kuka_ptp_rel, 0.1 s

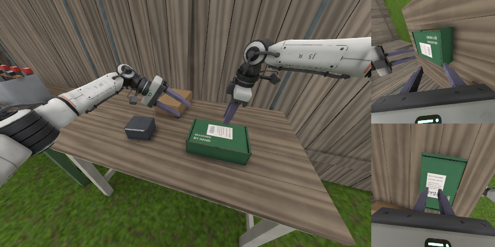R joints 115 29 -114 75 -67 75 -35, 585 -166 159, 14 10 -98, -96 26 -11, 31. L joints 84 23 -74 51 -56 71 13, 633 25 173, 6 -80 -59, 16 59 -79, 69. Torso joints 291. Base. Camera 156 1 472, 78 1 -62, 2 -100 0

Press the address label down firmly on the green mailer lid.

R: PTP_REL {A1 1.60, A2 3.56, A3 -0.27, A4 1.37, A5 0.08, A6 1.56, A7 -1.98}
R: GRIP(61.7)
L: PTP_REL {A1 -0.14, A2 0.04, A3 -0.03, A4 0.12, A5 -0.03, A6 -0.13, A7 -0.04}
L: GRIP(74.2)
SET_torso({t1 1.2})
